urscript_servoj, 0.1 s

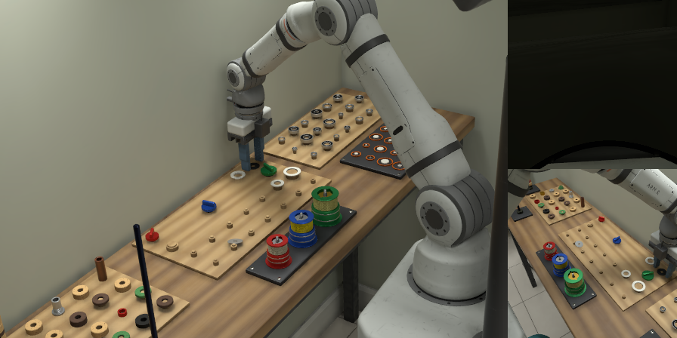R joints 18 37 92 0 50 -14, 615 -181 24, 1 0 -100, -7 -100 0, 42. Torso joints 370. Camera -362 1234 994, 49 -71 -50, -84 -53 -7
servoj([0.3157, 0.6532, 1.6100, 0.0037, 0.8706, -0.2520])
rq_move(159)
set_torso([0.370])

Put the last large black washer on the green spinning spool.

servoj([0.3158, 0.6624, 1.6097, 0.0039, 0.8619, -0.2524])
